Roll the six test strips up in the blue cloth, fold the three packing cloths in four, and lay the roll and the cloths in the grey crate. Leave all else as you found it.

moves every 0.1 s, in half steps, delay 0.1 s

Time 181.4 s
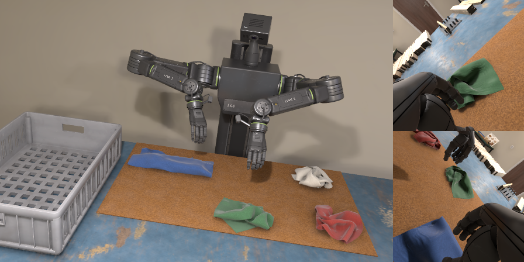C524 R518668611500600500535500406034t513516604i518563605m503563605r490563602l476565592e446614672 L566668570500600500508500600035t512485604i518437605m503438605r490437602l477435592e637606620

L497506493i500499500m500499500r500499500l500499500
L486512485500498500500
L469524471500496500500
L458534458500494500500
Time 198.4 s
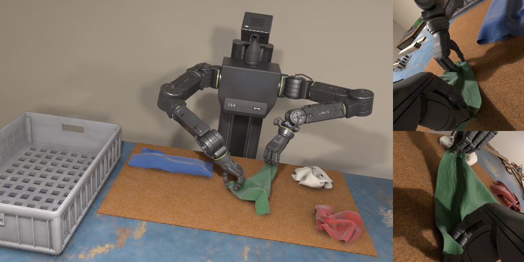C524 R554695575500600500600500496018t512521605i518554605m503551605r490549602l477553592e485635630 L590680601500600500570500571000t516461603i519450605m505461606r490462602l477460592e678621639

Rt500506500i500494500m500495500r500495500l500494500
Rt500507500i500494500m500494500r500495500l500494500
Rt500507500i500493500m500494500r500495500l500494500
Rt500507499i500493499m500494499r500495500l500495499
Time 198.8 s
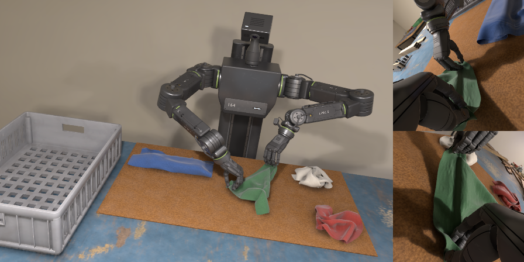C524 R554695575500600500600500496008t512526605i518548606m503546606r489543602l477545592e485635630 L590680601500600500570500571000t516461603i519450605m505461606r490462602l477460592e678621639

Rt501508499i500493498m500493499
Rt501508499i500494498m500495499
Rt501506498i499497499m501498499
Rt501512496i499494498m501497498
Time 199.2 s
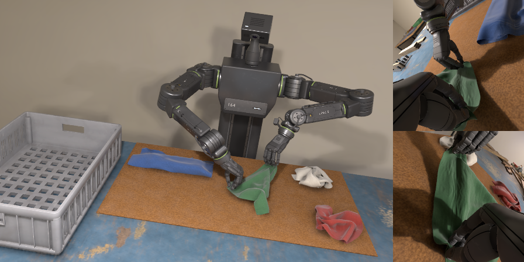C524 R554695575500600500600500496000t512529606i518543606m503541606r489539603l477540591e485635630 L590680601500600500570500571000t516461603i519450605m505460606r490462602l477460592e678621639

Rt502516495i499492497m501495498
R499504502m500495498
hold
R500506503
hold
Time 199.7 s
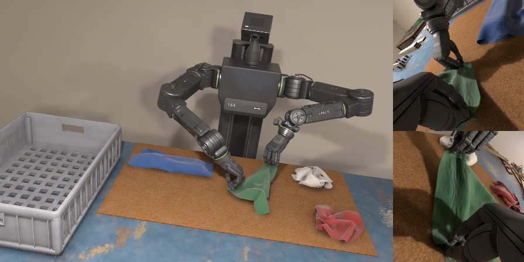C524 R554695575500600500600500496000t512530605i519543606m503541606r489538603l477540591e485635630 L590680601500600500570500571000t516461603i519450605m505460606r490462602l477460592e678621639

R502506501
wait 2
R502504501
Ri498492497
hold
R502504501
hold
R502504501m501495498
R502504501
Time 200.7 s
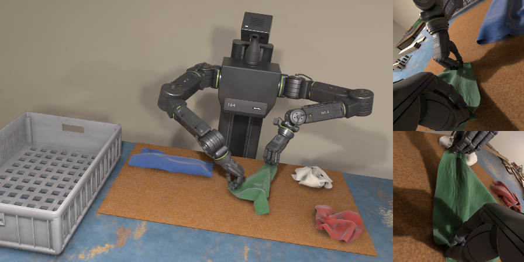C524 R554695575500600500600500496000t512530606i517542605m503541606r489538603l477540591e486635629 L590680601500600500570500571000t516461603i519450605m505460606r490462602l477460592e678621639

Ri500492497
R503506502
hold
hold
Rt501516495
Ri498492497
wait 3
R500496503500502500500t502522492i499489496m501494497 L501494498
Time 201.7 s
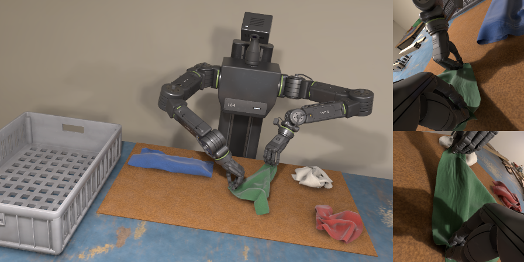C524 R555695575500600500600500496000t512529606i518541605m503540606r489538603l477540591e486635629 L590680601500600500570500571000t516461603i519450605m505460606r490462602l477460592e678621639

R498484503500506500500t503526489i499487494m501493496 L502488497500502500500
R497464505500512500500t503527489i498487494 L507476493500504500500
R494446505500516500500 L509468491
R493430510500520500500m499492496 L510456490500506500500
